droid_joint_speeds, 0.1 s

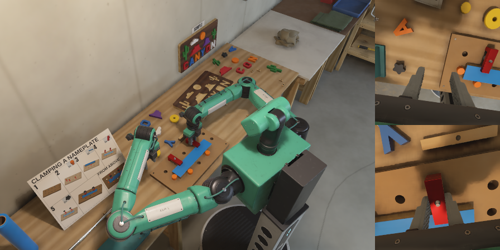R joints 85 14 -88 105 86 -91 78, 480 48 57, -1 1 -100, 23 -97 -2, 25. L joints 122 78 -101 128 -72 102 -115, 406 368 214, 1 0 -100, 23 -97 0, 44. Torso joints 580. Base. Camera -339 731 1397, 52 -41 -75, -62 -78 0

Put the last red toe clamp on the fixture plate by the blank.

[0.00, -0.07, 0.00, -0.14, 0.00, 0.00, -0.07, 1.00, -0.01, -0.01, -0.01, -0.02, -0.01, -0.01, -0.01, 0.60, 0.000, 0.000, 0.000, 0.00]
